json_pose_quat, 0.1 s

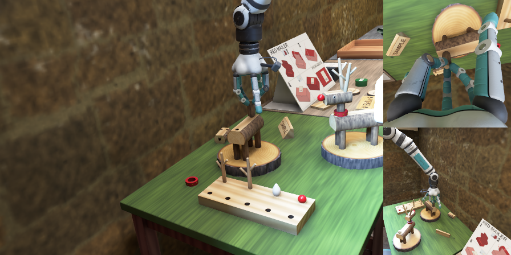R 582 -96 190, 4 3 -100, 90 43 5, 8, tips 0 -12 144, 95 -31 143, 7 10 145, -7 10 145, -90 -30 145. Base. Camera 33 832 544, 61 -70 -36, -78 -61 -13
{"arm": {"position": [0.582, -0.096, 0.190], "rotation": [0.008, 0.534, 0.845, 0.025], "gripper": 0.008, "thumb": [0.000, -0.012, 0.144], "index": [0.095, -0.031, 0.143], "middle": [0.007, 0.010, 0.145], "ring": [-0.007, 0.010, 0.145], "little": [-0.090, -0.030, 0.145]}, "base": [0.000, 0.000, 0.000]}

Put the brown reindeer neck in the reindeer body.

{"arm": {"position": [0.581, -0.095, 0.178], "rotation": [0.009, 0.534, 0.845, 0.026], "gripper": 0.000, "thumb": [0.000, -0.005, 0.140], "index": [0.100, -0.032, 0.140], "middle": [0.003, 0.004, 0.141], "ring": [-0.003, 0.004, 0.141]}}
